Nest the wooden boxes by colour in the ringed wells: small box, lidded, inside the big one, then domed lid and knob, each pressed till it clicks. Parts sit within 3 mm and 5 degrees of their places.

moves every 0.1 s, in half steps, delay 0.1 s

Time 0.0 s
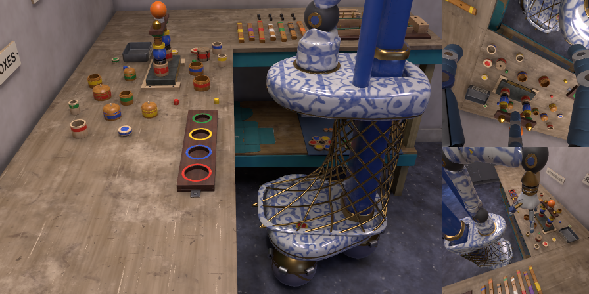C534 R513583662500600501493501400142t500418647i571541647m429541647e576525610

hold
R497506496t500506500i495497500m505497500
R495518491500498500500t500512500i490494500m510494500
R487538480500494500500i490494500m510494500
R479560467500490500500t500509499i491495499m509495499
R473576457500486500500t500506500i491495500m509495500
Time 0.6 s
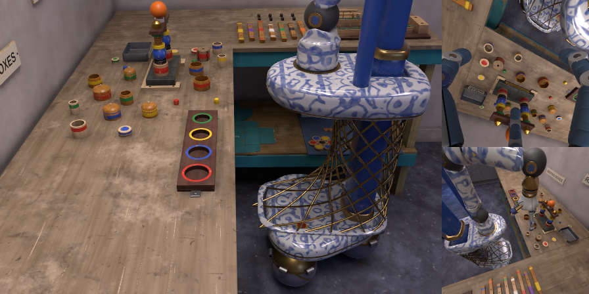C534 R510592657500600501497501400122t500431647i560534647m440534647e576525609

R473582455500486500500t500505500i490495500m510495500
R473582455500488500500t500506500i490494500m510494500
R471584454500486502500t500507500i490494500m510494500
R473578455498486502500t500508500i490494500m510494500
R476570461498488500500t500508500i490494500m510494500
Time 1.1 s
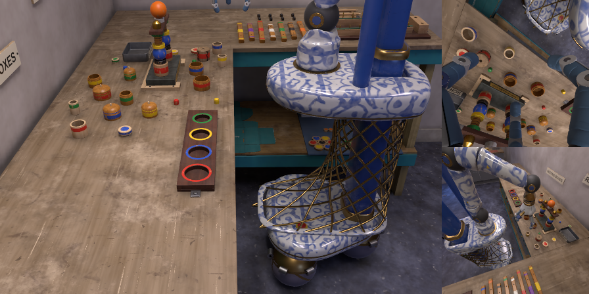C534 R503613646500600501510501400097t500439647i547527647m453527647e573525610

R481554470500492500500t500508500i490494500m510494500
R489534481500496502500t500508500i496498500m504498500
R495516491500498502500t500509500i496498500m504498500
R499506496t500510500
Rt500503500i494496499m506496499
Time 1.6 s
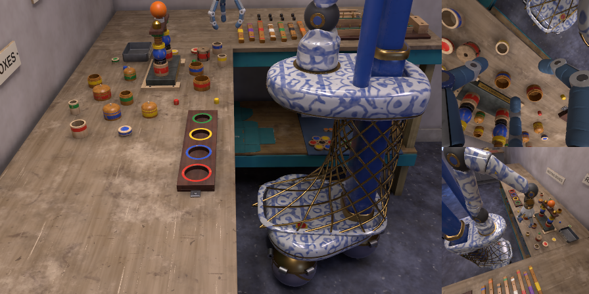C534 R500624640500600501515501401073t500452647i537522647m463522647e568526612

Rt500511498i483490495m518490495
Rt500503500i500500499m500500499
Ri504503501m496503501
R500498500m491505502
R500488500e498490500
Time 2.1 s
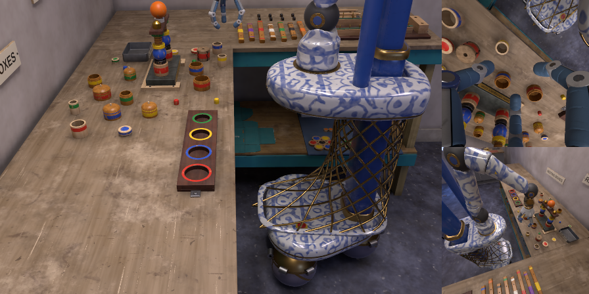C534 R500624640500600501515501401064t500459647i534520646m466520646e568526612

R500472500e498474500
R500460500i501500500e500462500
R500450500e502458500
R500450500e502458500
R500456500e500458500
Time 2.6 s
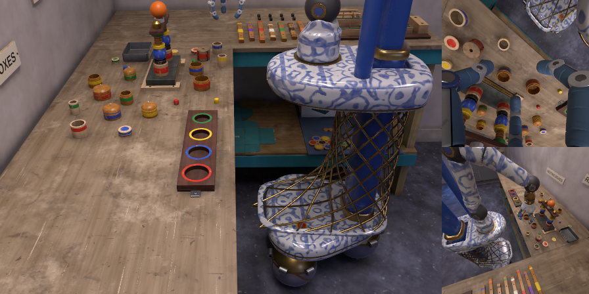C534 R499613640500600501515501401066t500459647i535520647m465520646e569518612

R500460500e498458500
R500462500e498460500
R500466500e496460503
R500480500e494470503
hold
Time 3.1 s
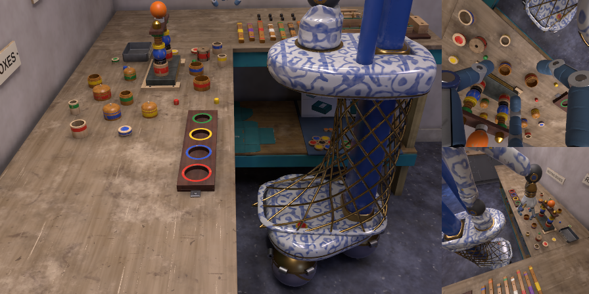C534 R499603640500600501515501401066t500459647i535520647m465520646e568507612

hold
hold
hold
hold
B504500501
B512500504
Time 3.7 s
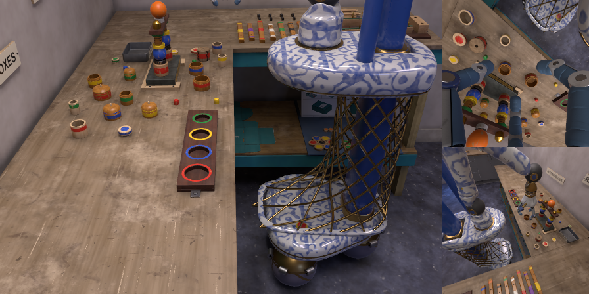C534 R499603640500600501515501401066t500459647i535520647m465520646e568505612

B523499508
B531499510
B534499511
B531499510
B523499508
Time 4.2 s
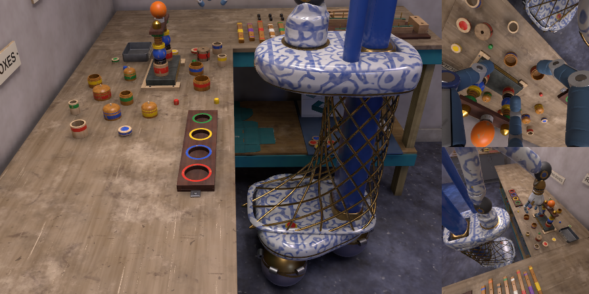C534 R483603638500600501518501402066t500459647i535520647m465520646e551505613

B513499505
hold
hold
hold
hold
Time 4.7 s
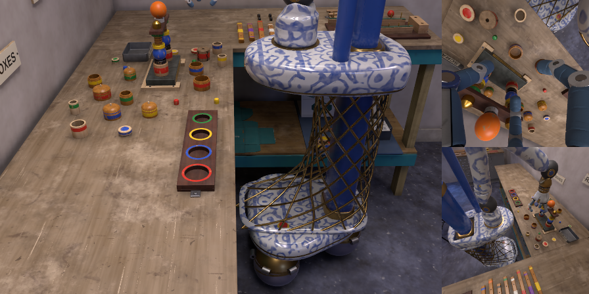C534 R479603637500600501520501402066t500459647i535520647m465520646e548505613

hold
hold
R498514498
R496532496500498500500
R491558491500494500500
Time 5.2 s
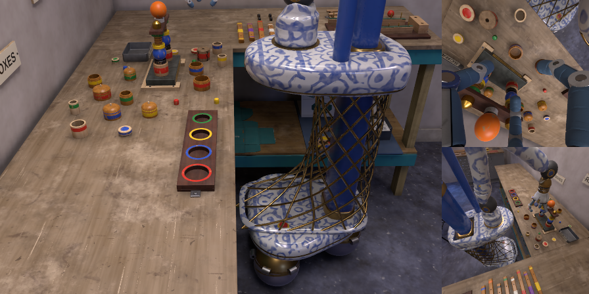C534 R478604637500600501520501402066t500459647i535520647m465520646e548505613

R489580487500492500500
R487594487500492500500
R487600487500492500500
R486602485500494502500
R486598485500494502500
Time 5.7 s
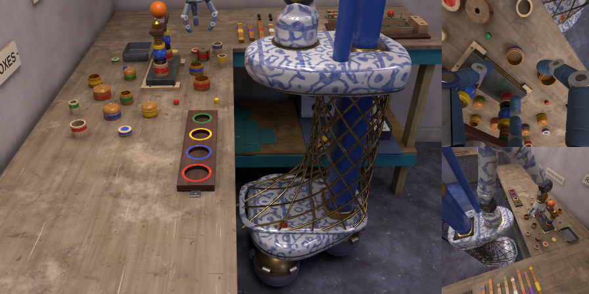C534 R475627634501600500526500404066t500459647i535520647m465520646e533509618

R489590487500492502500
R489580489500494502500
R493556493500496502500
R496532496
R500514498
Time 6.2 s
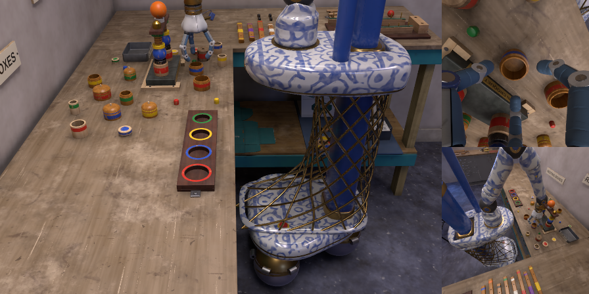C534 R472651631500600500532500405066t500459647i536520647m465520646e513519623

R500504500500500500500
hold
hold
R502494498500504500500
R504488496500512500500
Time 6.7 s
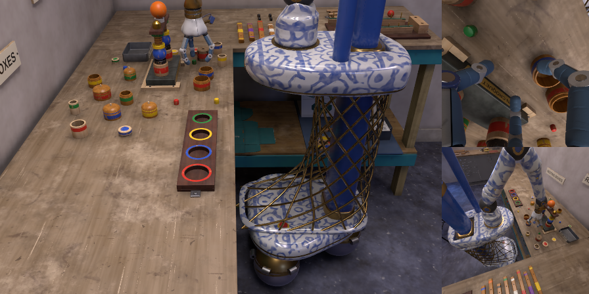C534 R472652631500600500532500405066t500459647i536520647m465520646e513519623

R507486491500522500500
R513486487500530500500
R515488484500534500500
R513490485500534500500
R513490485500534500500
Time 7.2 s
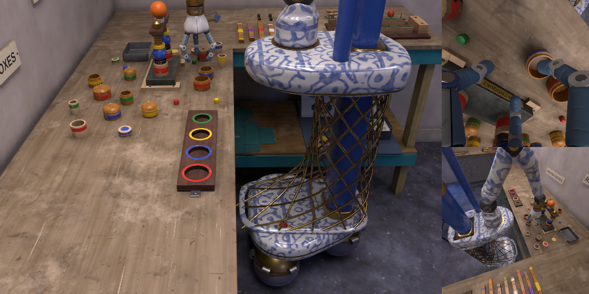C534 R475648627499600500507500400066t500459647i536520647m465520646e517516619

R513492485500536498500
R513494485500536498500
R513496487500534500500
R515500484500536500500
R515504484500536500500
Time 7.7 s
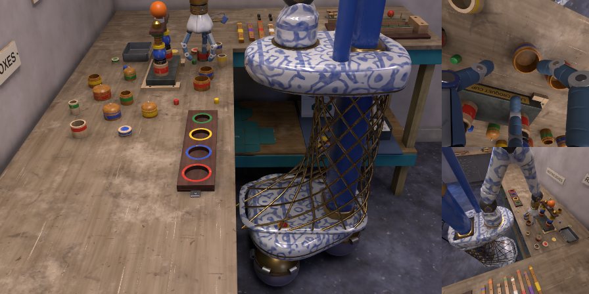C534 R478647623500600500473500404066t500459647i536520647m465520646e519514614

R511510487500532500500
R509514489500528500500
R507520491500518500500
R506520495500510500500
R502512498
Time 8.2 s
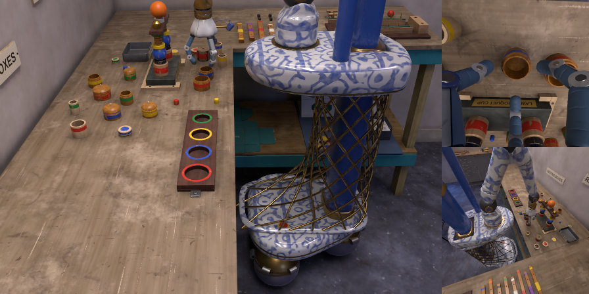C534 R481650620500600500450500413066t500459647i536520647m465520646e518515612

R500504500
R500500500500500500500
hold
R500500500
R500512498
R500524498
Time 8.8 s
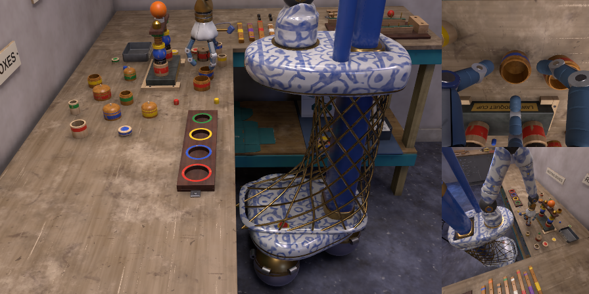C534 R481652620500600500448500414066t500459647i536520647m465520646e516516612

R498530498
R500528500
R500522500
R500514500
hold
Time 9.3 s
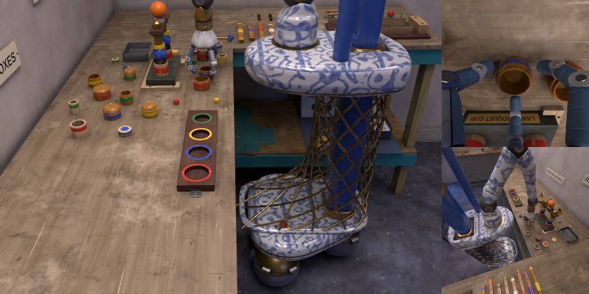C534 R481659619500600500448500414066t500459647i536520647m465520646e509520613

hold
Rt500503500i498499500m502499500
Rt500509500i493496500m507496500
Rt500512500i490494500m510494500
Rt500503499i496498499m503498499
Rt500511496i485491495m514492495
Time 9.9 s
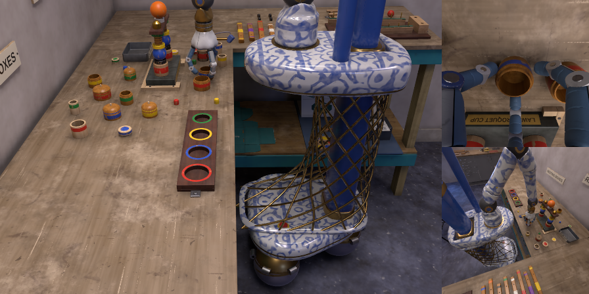C534 R481660619500600500448500414050t500468647i529517647m471517646e509520613

Rt500521492i474485488m526485488
R500498500t500527488i467481481m533481482
R500486500t500526489i468482482m532482483
R500468498
R496446482
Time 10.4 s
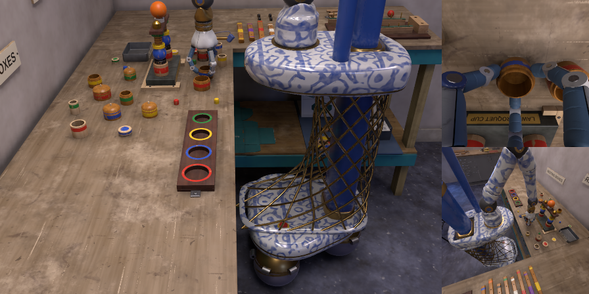C534 R481657619500600500448500414046t500470645i527515646m473515645e512518612

R492430465
R488434439
R484446419
R481462407
R482474403
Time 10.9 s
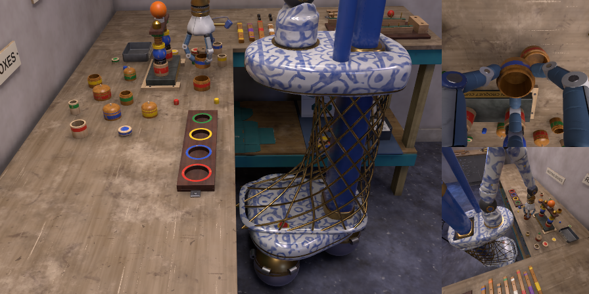C534 R478642607499600501448500414046t500470645i527515646m473515645e524512605

R484482399
R488488399e498506458
R490492399e496510456
R490496399e492512459
R494500398
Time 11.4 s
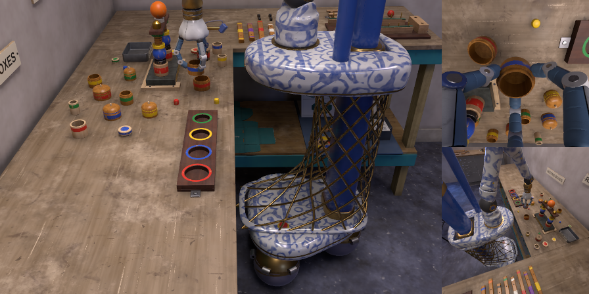C534 R473637576500600501448501415046t500470645i527515646m473515645e524514592

R495502394
R497504396
R500506398
R502508397
R504510397
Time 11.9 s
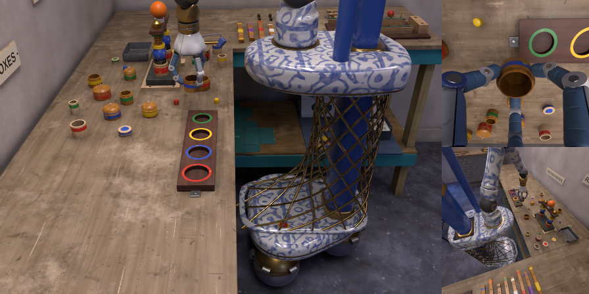C534 R473638547500600501448501414046t500470645i527515646m473515645e521520578

R508512399
R510516397
R510518398
R512518400
R516522402i468483482m532483483
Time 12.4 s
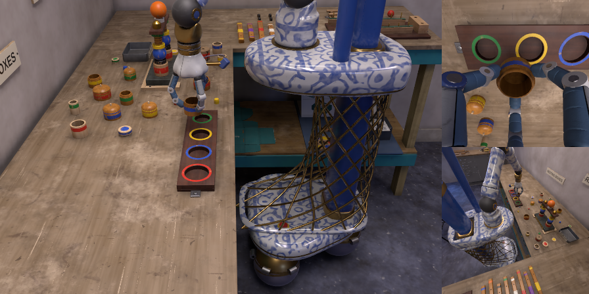C534 R474642521500600501448501415046t500470645i527515646m473515645e519528566

R516526404e504552441
R515528412e507552445
R514530424
R509526453
R506520475
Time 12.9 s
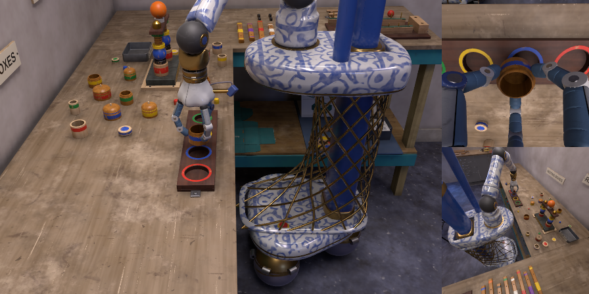C534 R479649495500600501448501415046t500470645i527516646m473516645e519543550

R501510492
R500502498
hold
hold
R495500507
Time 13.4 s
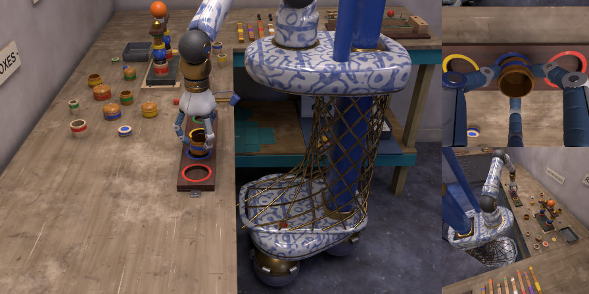C534 R479652492500600500448500415046t500470645i527516646m473516645e519546548

R491502509
R493506507
R498510502
R500514500
R500516500
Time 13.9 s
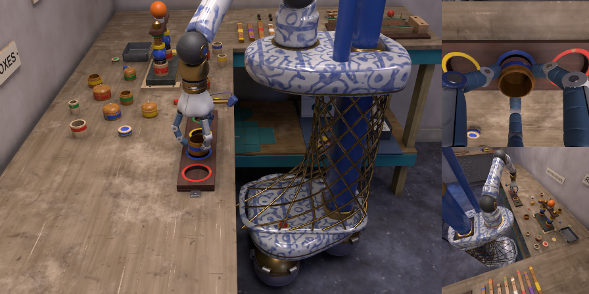C534 R478654493500600500448500415046t500470645i527516646m473516645e518546548

R500514500
R500512500
R500510500
R500506500
Ri467484482
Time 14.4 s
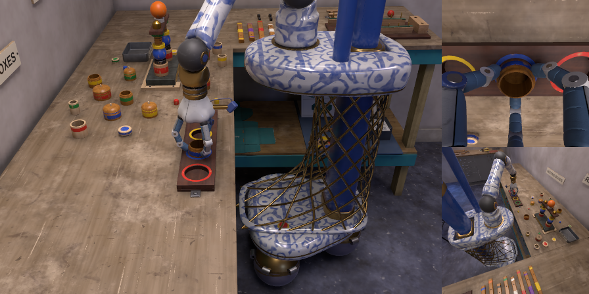C534 R478658493500600500448500414046t500470645i527516646m473516645e518548547

R500500502
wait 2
Rt500518493i475486488m526487488
Rt500506498i491495497m509495497
Rt500499500i500500501m500500501
Rt500499500i501501500m499500500
R500502500t500499500i501501500m499501500
Rt500498500i501501500m499501500
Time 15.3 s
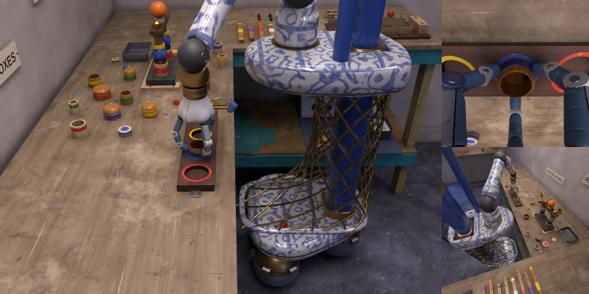C534 R478658493500600500448500414050t500468646i529517646m471517646e518548547

Rt500494500i504503500m496503500
Rt500492500i506503500m494503500
Ri505502500m495503500
Rm497501500
R500496500t500497500i502501500m498501500
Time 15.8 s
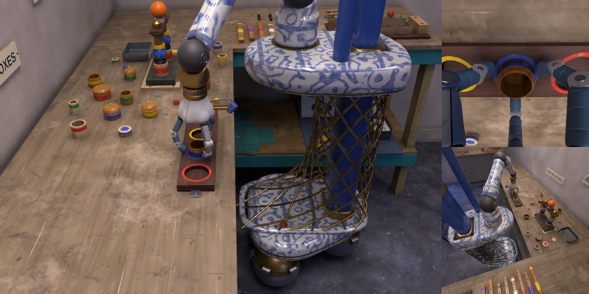C534 R478658493500600500448500414064t500460646i534520646m466520646e518549547

R500484500t500498501
R498470502
R491448511
R482428524t500502500i498499500m502499500
R466432546t500505500i496497500m504498500
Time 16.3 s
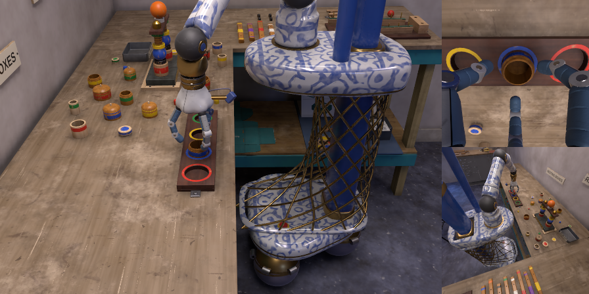C534 R477649495499600500448499415067t500458647i536521646m464521646e518545550

R452446563t500505500
R441462574t500501500i499499500m501500500
R440476578t500508498i490494498m510494498
R440486578t500502500i499499500m501499500
R440494578t500508498i492495498m508495498
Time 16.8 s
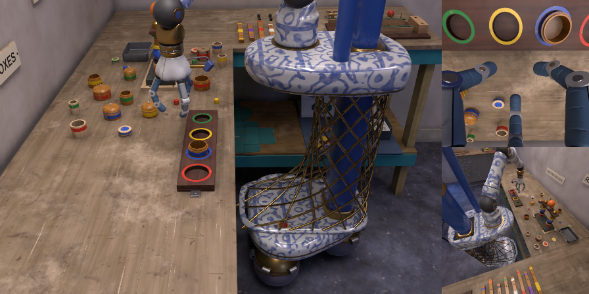C534 R462638514499600500448499414052t500465646i529517646m471517646e514535562

R438500581t500498501i503502501m497502501
R436506583
R438510579t500496501
R438512579
R438514581500502500500
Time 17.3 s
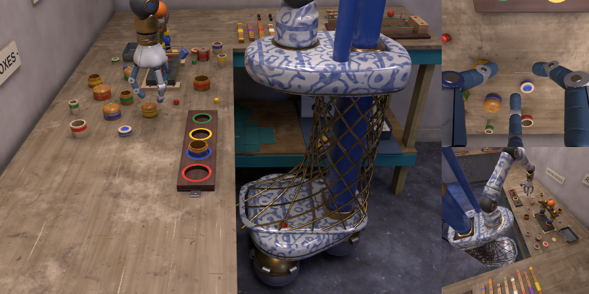C534 R443639538500600500448500414055t500464646i531518646m469518646e504535574

R438516581
R440518578e466522526
R439520576
R441524576
R441526576
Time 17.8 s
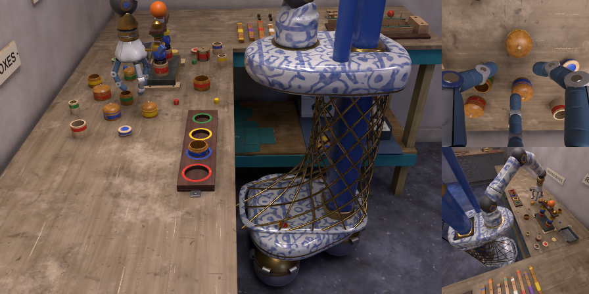C534 R428644558500600500448500415056t500464646i531518646m469518646e496540581

R447526570
R454526559
R468522541
R484516522
R495508509
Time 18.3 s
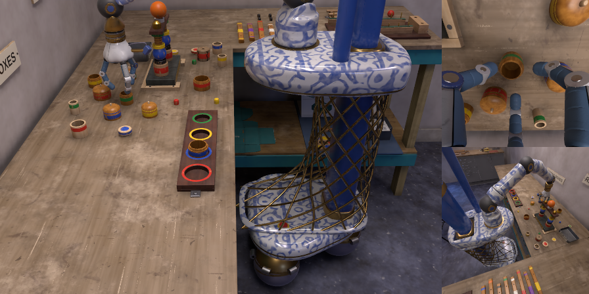C534 R416651574500600500447500415056t500464646i531518646m469518646e486549589

R498502502
hold
hold
R504512500
R506524499
R504528500
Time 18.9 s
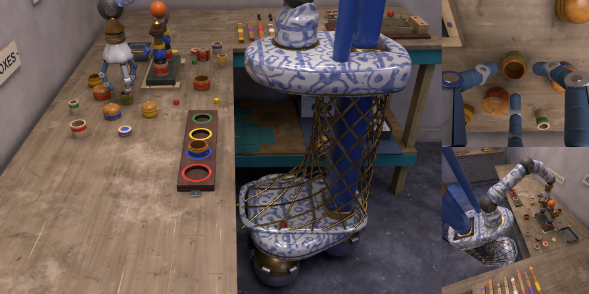C534 R416654575500600500447500415056t500464646i531518646m469518646e485551589

R504528502
R502522502
R500514500
hold
R500502500
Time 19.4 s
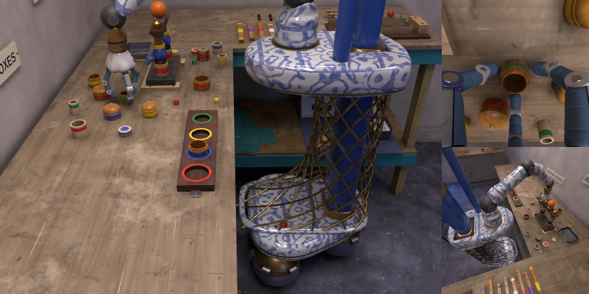C534 R417659575500600500447500415056t500464646i531518646m469518646e484553589

Rt500502500i498499500m502499500
Rt500508500i493496500m507496500
Rt500512500i490494500m510494500
Rt500503500i499499500m502499500
Rt500507498i490494497m510494497
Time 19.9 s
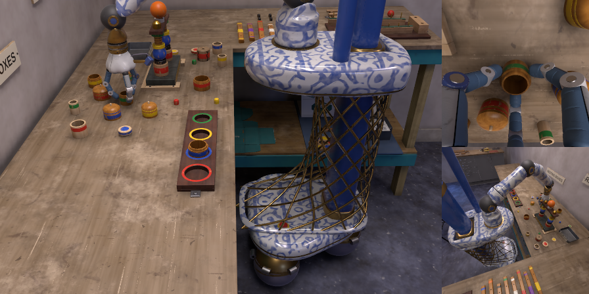C534 R417660575500600500447500415042t500472647i525514647m475515647e484553589

Rt500516493i478488489m521488490
Rt500526488i468482481m531482481
Rt500525487i469483480m531482480
R502496500i470483481
R504486498t500524488m530482481
R509472493
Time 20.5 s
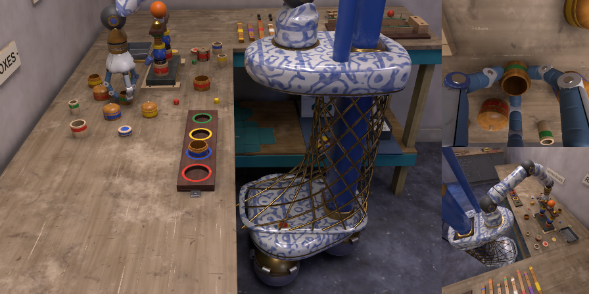C534 R417659575500600500447500415036t500474645i522513646m477514646e484552589

R530458483
R553450470
R570452461
R582462454
R585470449
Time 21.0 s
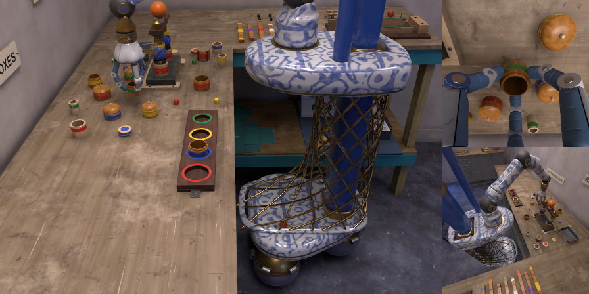C534 R430648567499600500447499415036t500474645i522513646m477514646e496537586

R587476449
R588484451
R588490451
R585494449
R585500449
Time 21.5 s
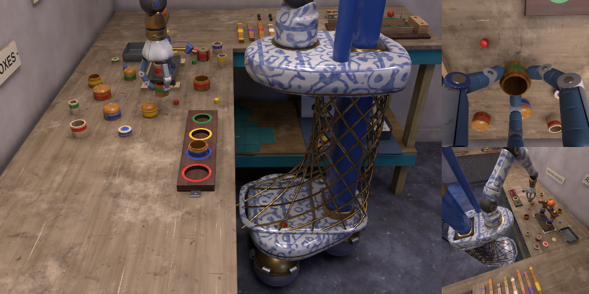C534 R451643554499600500447499415036t500474645i522513646m477514646e508527581

R586508451e543484471
R586514451
R576526456
R559534466
R534532480
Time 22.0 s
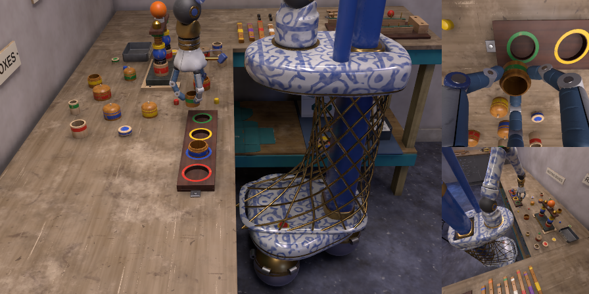C534 R474646541499600500448500415036t500474645i522513646m477514646e519523574

R515524492
R506514497
R500504500
hold
Ri471482481m530481480
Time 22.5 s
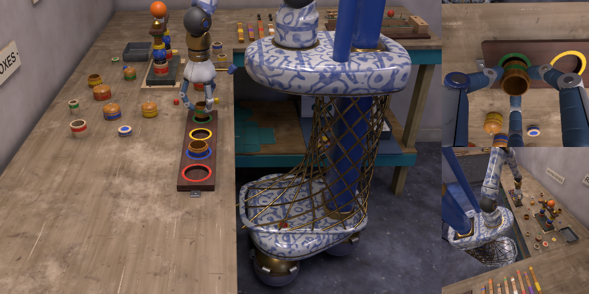C534 R479652538500600500448500415036t500474645i522513646m477514646e518526571

R500500500
R500508500
R500514502
R500516502
R500516500
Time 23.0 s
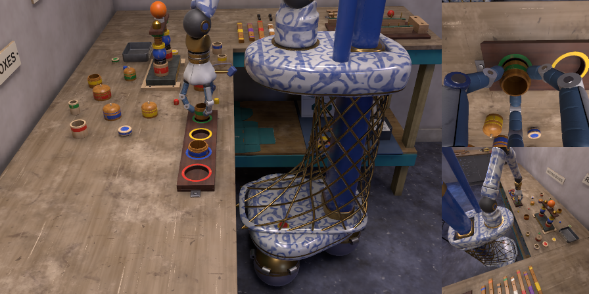C534 R479655538500600500448500415036t500474645i522513646m477513646e517527570

R500516500
R500514500
R500510500
R500506500
hold
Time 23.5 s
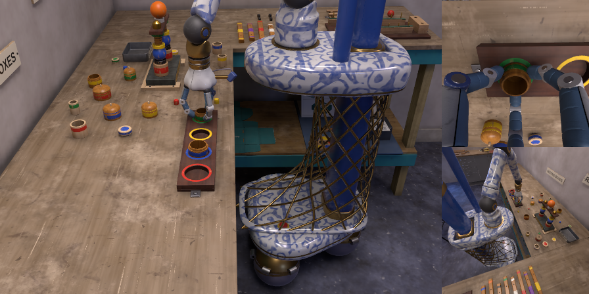C534 R479658538500600500448500415036t500474645i522513645m477513645e516529568

hold
Rt500518492i477486487m523485487
Rt500506498i492495497m509495497
Rt500499500i501500500m500500501
Rt500499500i501501500m499501500
Rt500499500i501501500m499501500
R500502500t500498500i501501500m499501500
Rt500494500i505503500m495502500
Rt500493500i506504500m494503500
Ri505503500
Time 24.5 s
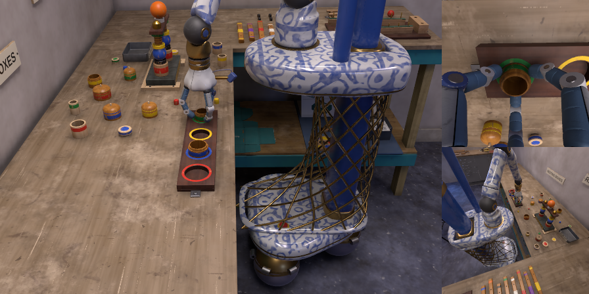C534 R479658538500600500448500415044t500470646i525515646m474515646e515529568

hold
R500496500t500497500i504502500m497502500
R500484500t500492500i508504500m493504500
R500468504
R500448518t500495500
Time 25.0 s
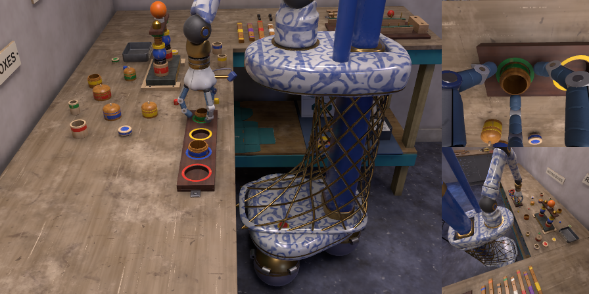C534 R479657538500600500448500415060t500462646i533519646m467519646e516528569

R500436536
R496444565t500499501
R497462589
R496478599
R494492603
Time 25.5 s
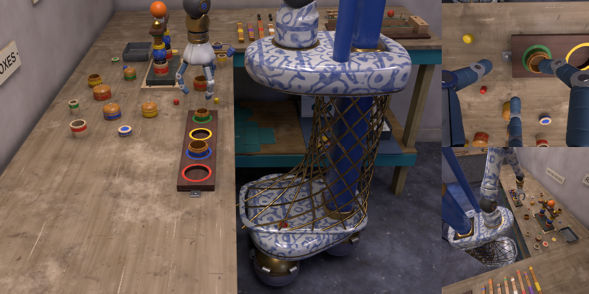C534 R479643552500600499448499415071t500456647i538521646m463522646e522518582

R495504605
R497512605
R497518605
R496524601
R495528591
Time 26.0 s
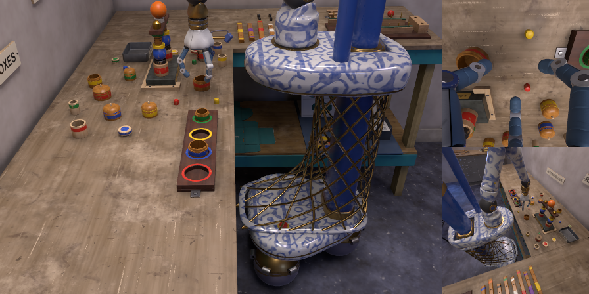C534 R478645584500600499448499415071t500456647i538522646m463522646e520515597

R496528577
R499524554
R501520530
R499510512
hold
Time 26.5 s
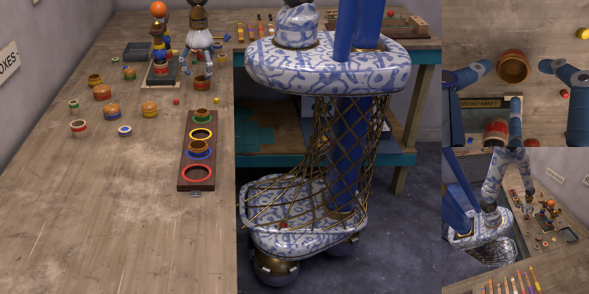C534 R477652599500600500448500415071t500456647i538522646m463522646e515517603

hold
hold
R500512498
R498526498
R498530498
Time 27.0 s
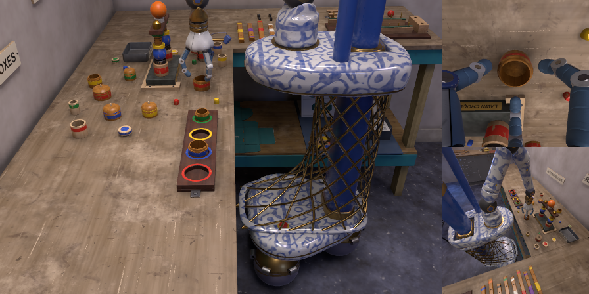C534 R477655599500600500448500415071t500456647i538522646m463522646e512518602

R500528500
R500520500
R500514500
hold
hold
